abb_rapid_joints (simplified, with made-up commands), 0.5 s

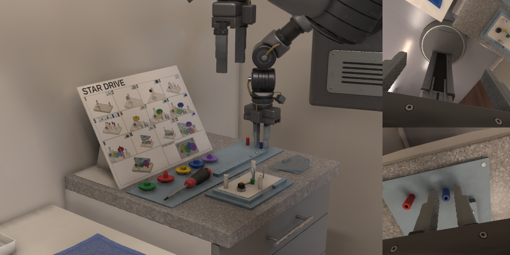R joints 73 66 -119 79 -46 1 32, 405 -584 21, 0 0 -100, -96 29 0, 23. L joints 119 5 -86 133 -74 25 -137, 315 38 394, 0 0 -100, 0 -100 0, 110. Torso joints 924. Camera -27 1119 593, 35 -89 -29, -93 -37 0
T_ROB_R: MoveAbsJ [73.4,66.1,-118.7,79.5,-45.7,0.8,32.2], v10, fine, tool0;
T_ROB_R: g_MoveTo 22.9;
T_ROB_L: MoveAbsJ [118.8,4.9,-86.0,133.2,-73.8,24.8,-137.1], v10, fine, tool0;
T_ROB_L: g_MoveTo 110.0;
Set_torso [923.5];

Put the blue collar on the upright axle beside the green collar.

T_ROB_R: MoveAbsJ [73.4,66.1,-118.7,79.4,-45.7,0.9,32.2], v10, fine, tool0;
T_ROB_R: g_MoveTo 0.0;
